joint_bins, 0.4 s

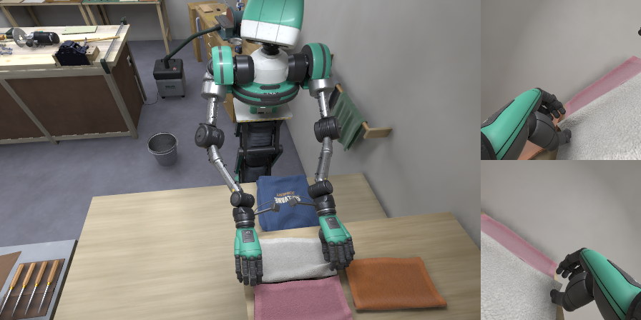R joints 53 15 -36 56 -6 -30 44, 773 -174 383, 63 -1 -78, 78 -1 63, 30, tips 15 24 124, 21 69 125, 4 70 125, -13 70 121, -28 72 109. L joints 56 4 -41 52 -18 -36 56, 763 61 386, 63 0 -78, -78 0 -63, 30, tips 15 -24 124, 21 -69 125, 4 -69 125, -13 -70 122, -28 -72 109. Torso joints 456. Base. Camera 945 -255 1126, -63 10 -77, 13 99 2

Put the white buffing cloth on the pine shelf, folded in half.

124 130 129 134 127 126 129 86 128 129 128 128 128 128 128 128 128 128 128 128 128 128 128 125 129 128 133 127 126 128 82 129 129 128 128 128 128 128 128 128 128 128 128 128 128 128 128 128 128 128
